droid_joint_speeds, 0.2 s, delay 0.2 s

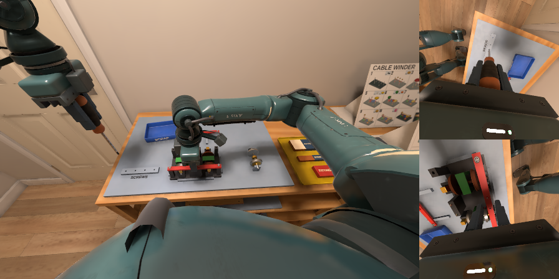R joints 76 27 -83 114 -100 96 10, 369 -55 100, 0 0 -100, -97 25 0, 26. L joints 112 40 -94 97 109 -98 139, 455 169 277, 0 0 -100, 99 -16 0, 29. Torso joints 390. Base. Head -18 47. Camera 105 -25 498, 65 -21 -73, -31 -95 0

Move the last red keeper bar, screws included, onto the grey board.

[-0.01, 0.00, -0.01, -0.01, -0.01, -0.01, 0.00, 1.00, 0.00, 0.00, 0.00, 0.00, 0.00, 0.00, 0.00, 1.00, 0.000, 0.000, 0.000, 0.00, 0.00, 0.00]
